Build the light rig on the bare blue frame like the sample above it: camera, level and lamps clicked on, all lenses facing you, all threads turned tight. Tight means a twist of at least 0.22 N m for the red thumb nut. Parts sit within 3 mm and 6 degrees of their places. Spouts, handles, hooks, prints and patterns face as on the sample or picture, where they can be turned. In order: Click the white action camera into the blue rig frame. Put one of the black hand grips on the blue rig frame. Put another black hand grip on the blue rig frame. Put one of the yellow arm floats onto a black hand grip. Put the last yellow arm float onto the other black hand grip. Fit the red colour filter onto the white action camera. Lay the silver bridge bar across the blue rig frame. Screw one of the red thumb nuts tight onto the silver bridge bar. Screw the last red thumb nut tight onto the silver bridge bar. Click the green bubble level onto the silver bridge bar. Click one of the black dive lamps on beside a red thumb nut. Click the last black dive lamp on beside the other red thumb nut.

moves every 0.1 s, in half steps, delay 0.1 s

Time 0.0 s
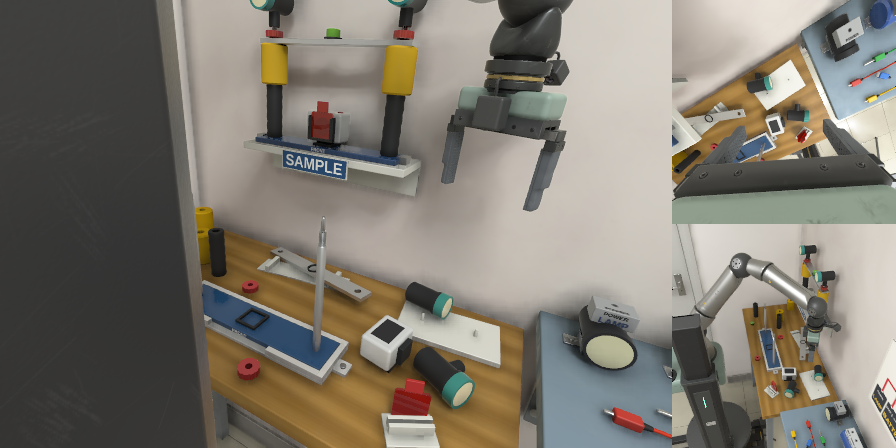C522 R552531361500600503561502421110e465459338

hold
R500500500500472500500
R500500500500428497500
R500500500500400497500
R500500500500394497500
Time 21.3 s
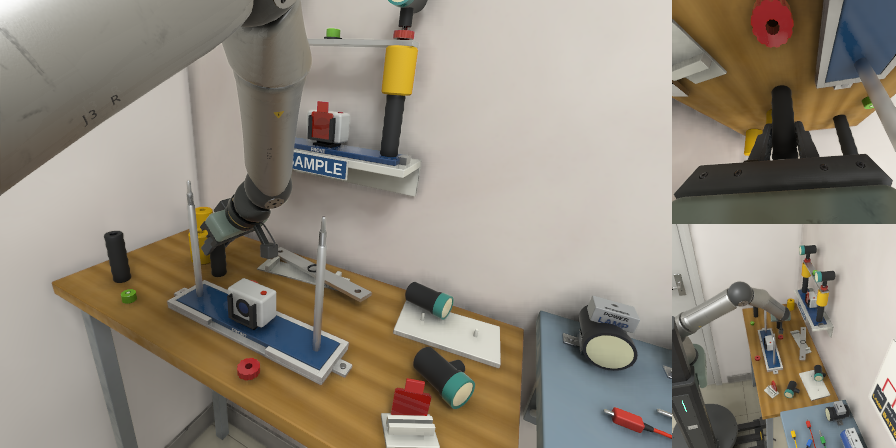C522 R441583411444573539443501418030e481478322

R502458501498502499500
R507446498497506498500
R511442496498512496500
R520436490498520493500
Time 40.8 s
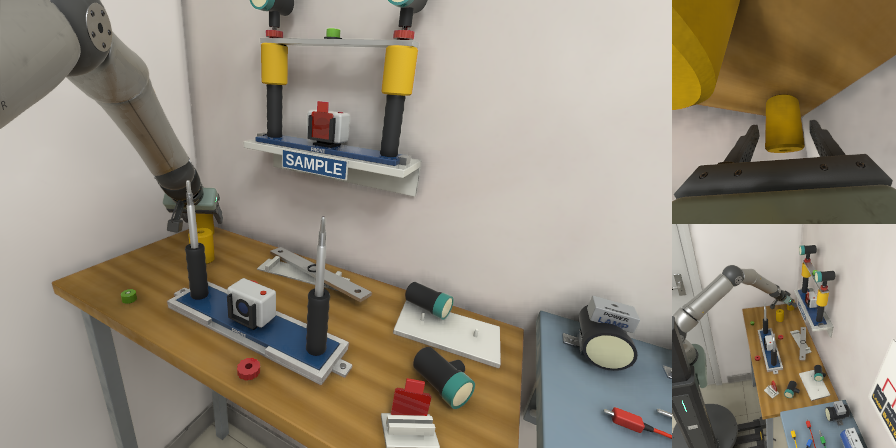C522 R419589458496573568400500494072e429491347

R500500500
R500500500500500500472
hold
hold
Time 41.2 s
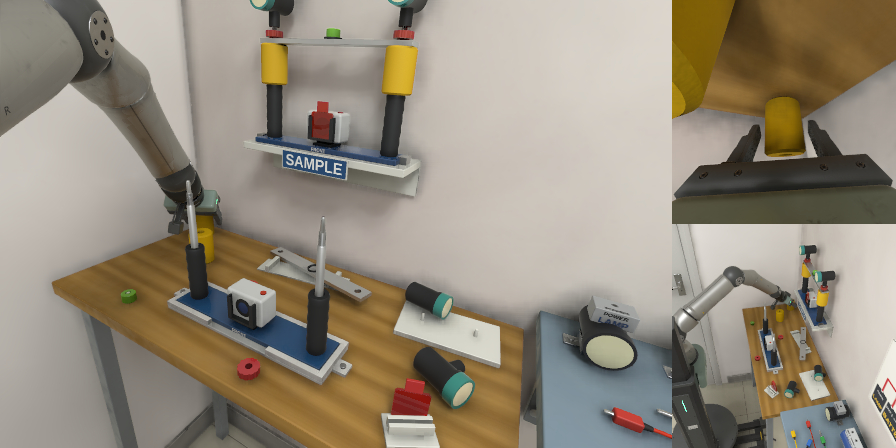C522 R419589458496573568400500494049e429491347

hold
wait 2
R500478500
R500456497
R506440487500502500500
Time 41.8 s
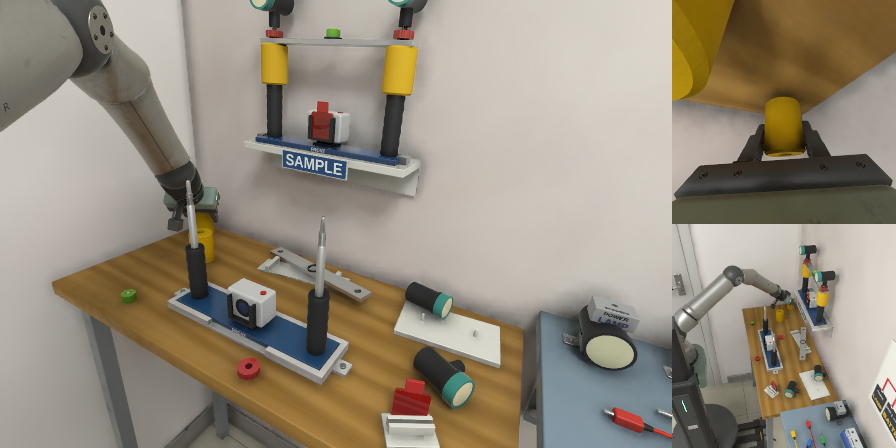C522 R419584458496573568400500494049e430488345

R512438469500506497500
R519432446499508494500
R525432426499510492500
R532432418501512493500
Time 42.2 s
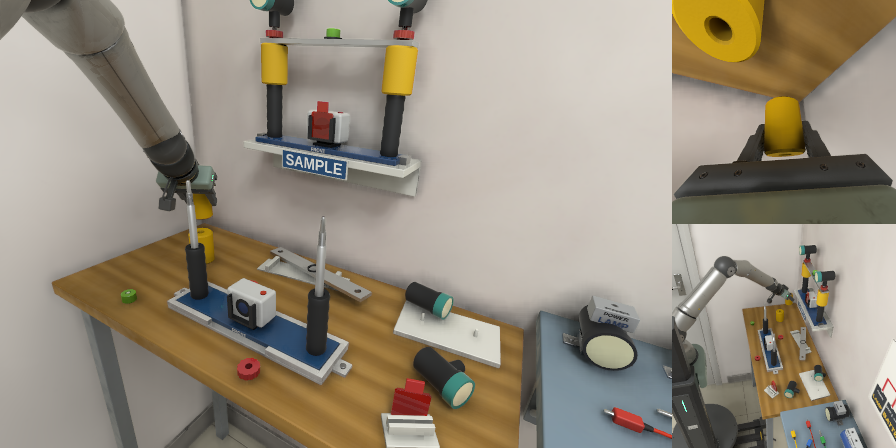C522 R424570447502573568400504500049e425472335

R530434417501512493500
R530434417499510494500
R530434417498508496500
R530434417498508496500
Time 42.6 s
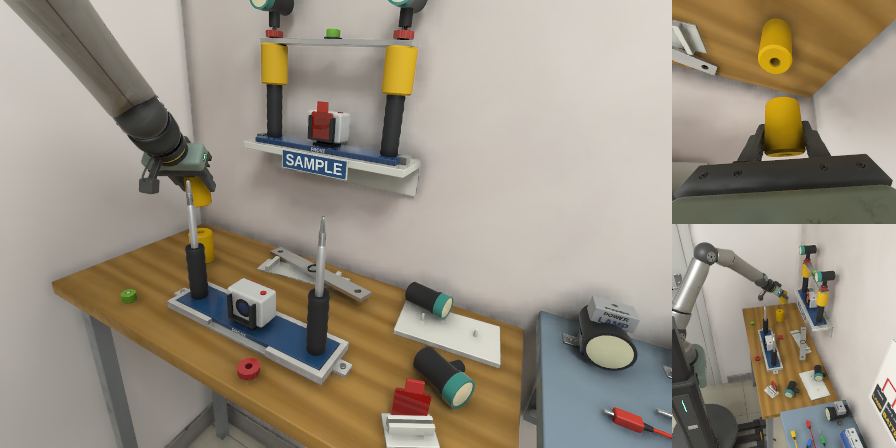C522 R430555428510572568401508507049e419456318

R529432418498506499500
R526432419
R527434417499500504500
R524434417499500504500
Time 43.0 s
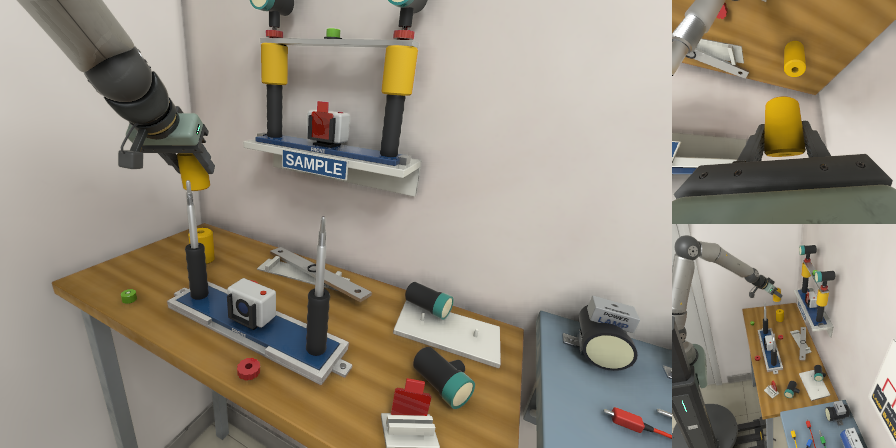C522 R436540410511573568401507509049e425443297

R527434417499500504500
R526440416499500507500
R526450416499500507500
R520478436501500506500
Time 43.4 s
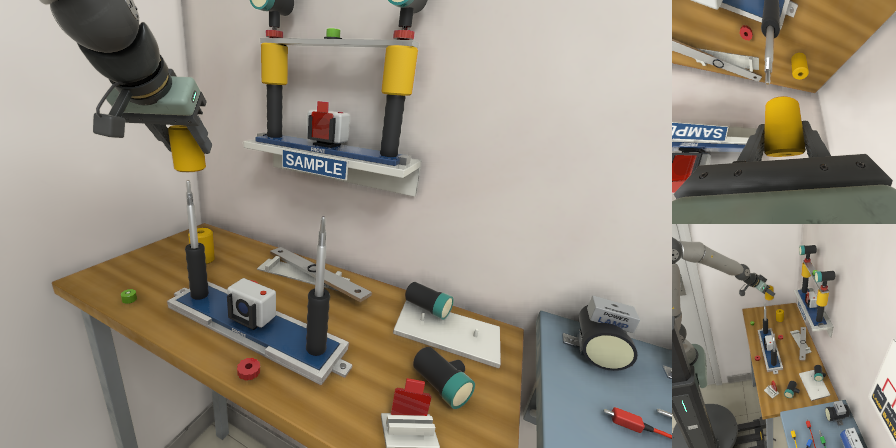C522 R442526391508573568401502510049e432436274

R511506463499500504500
R507512485
R502504494
hold
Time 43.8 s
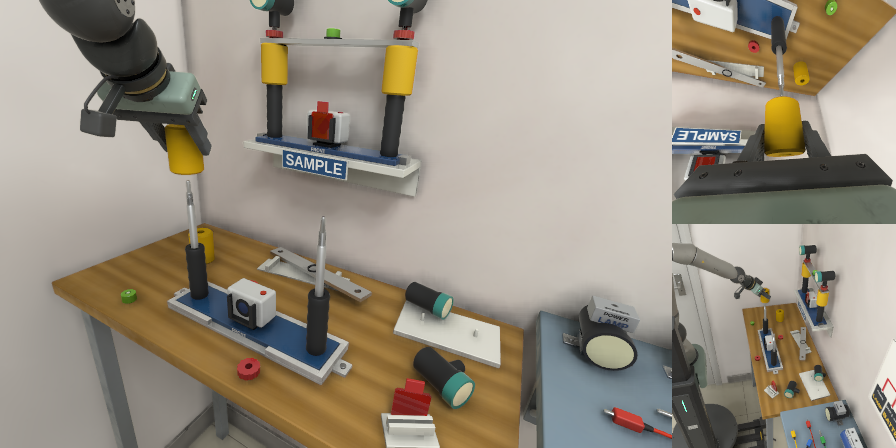C522 R443527386507573568400500510049e432436270

hold
hold
R500514500
R500526500
R499532502
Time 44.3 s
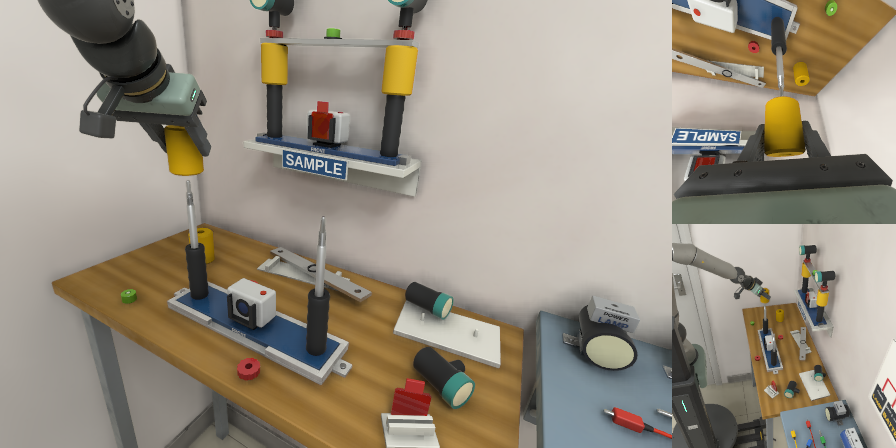C522 R443529386507573568400500510049e433436272

R500534500
R500536500
R500536500
R500534500
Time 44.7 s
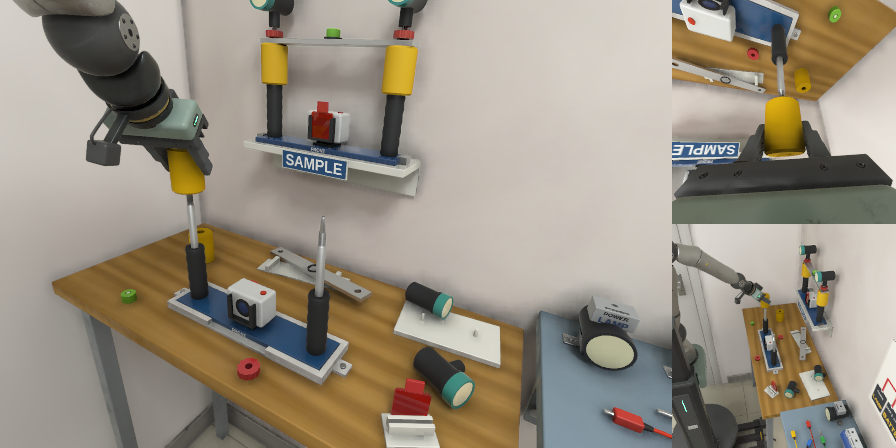C522 R443537386507573568400500510049e433437277

R500540500
R500554500e487510546
R500568500
R500568500
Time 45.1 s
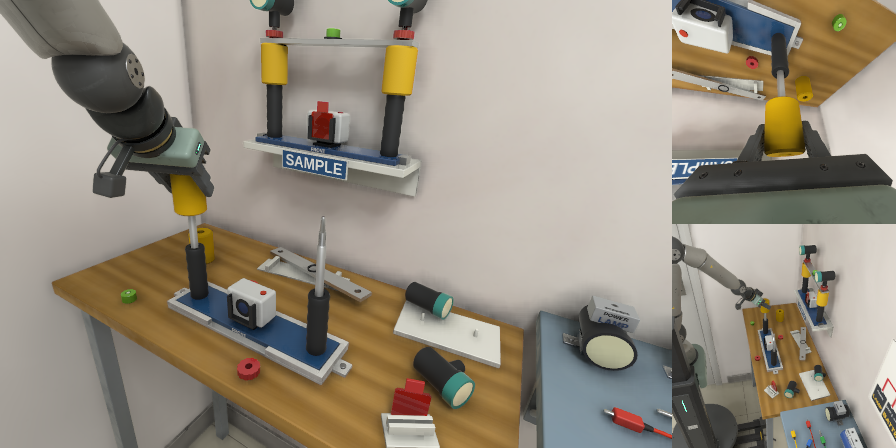C522 R443548386507573568400500510049e430439287

R501558498
R500542500
R500526500
R501514498
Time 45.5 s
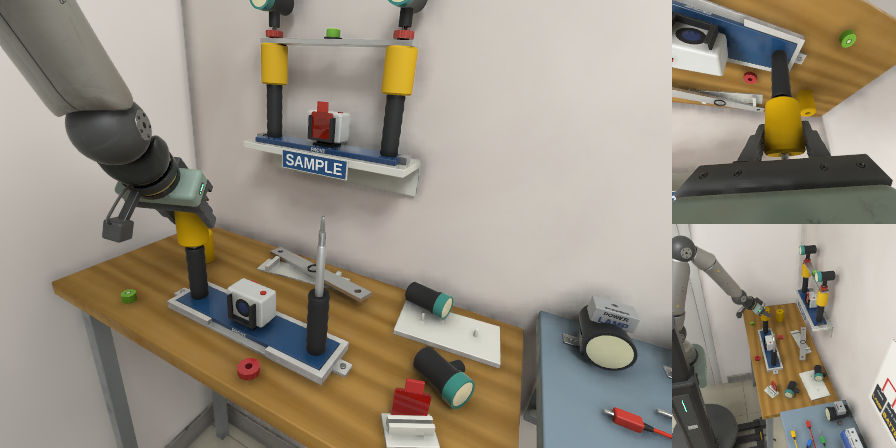C522 R443559386507573568400500510049e429442296

hold
hold
R500502500
R500502500500500500517
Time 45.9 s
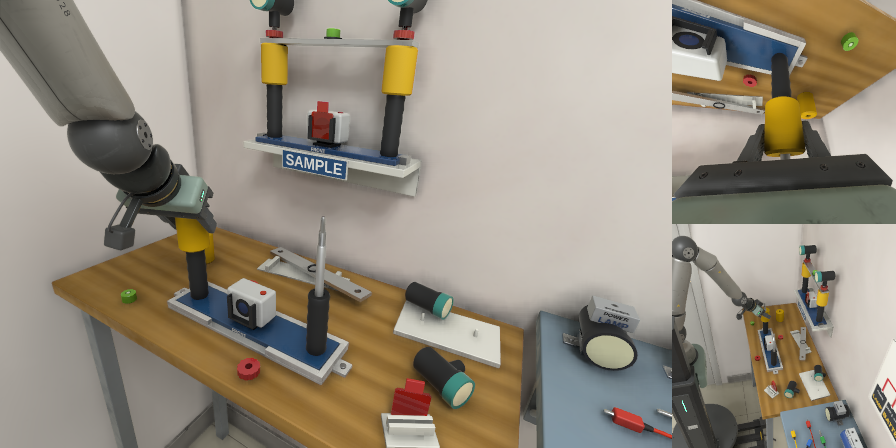C522 R443560386507573568400500510049e429442296

hold
hold
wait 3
R499482489
R497462478
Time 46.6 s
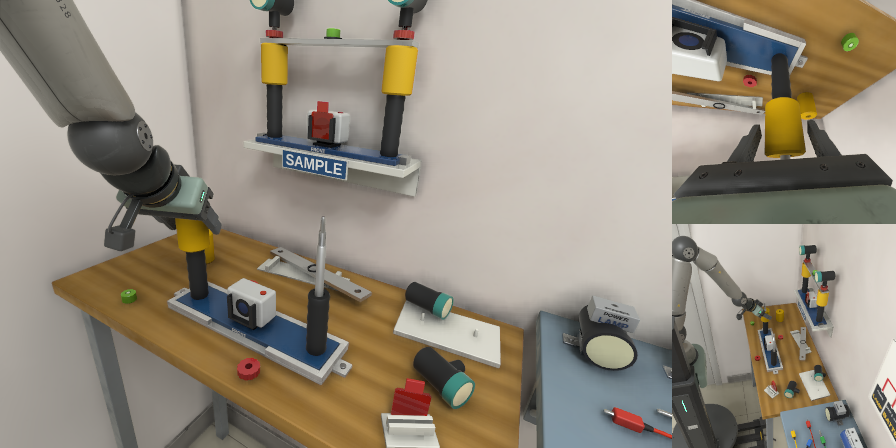C522 R443560386507573568400500510066e429442294

R494444475
R491438488497498500506
R485452529494496501500
R481472572493496499500
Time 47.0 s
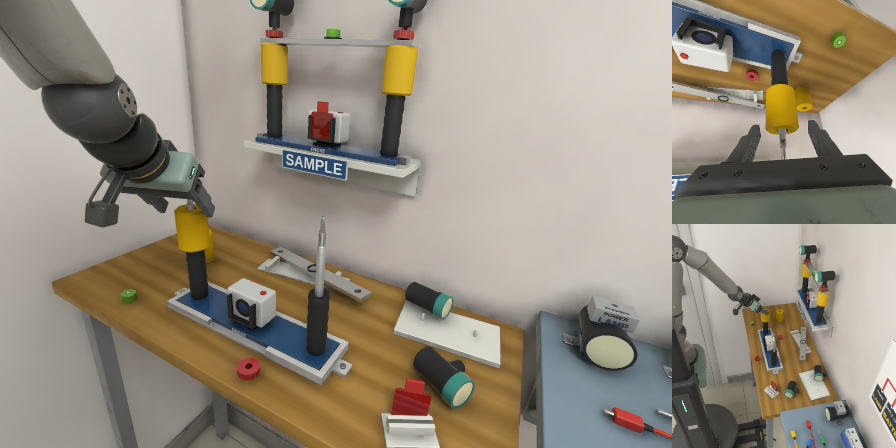C522 R442548382506574567400500509072e431438283

R478490592490496500500
R478498589492494501500
R480518584493494502500
R477542578493494499500
